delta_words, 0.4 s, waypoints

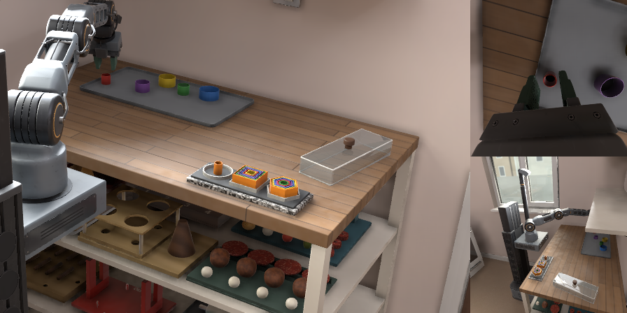R -338 758 2244, 3 93 37, 100 0 -8, 36. Base. Camera 827, 3 42 91, 100 -7 0

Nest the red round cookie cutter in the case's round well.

R down 21 away 2 B500500500
